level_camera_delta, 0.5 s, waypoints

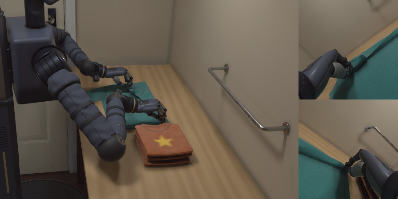R 108 832 1450, 57 81 14, 79 -58 19, 0, tips 14 46 123, 22 48 125, 8 54 126, -13 47 122, -27 49 109. L -39 826 1725, 57 81 14, -79 59 -19, 0, tips 15 -41 124, 22 -51 126, 4 -50 125, -12 -47 122, -27 -49 109. Camera 864, 3 46 89, 100 -7 0

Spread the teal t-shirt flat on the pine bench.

R496501498499500499500t507539473i496476487m497486492r500500500l500500500 L508505502500500500501t507459474i495527485m501514492r500500500l500500500
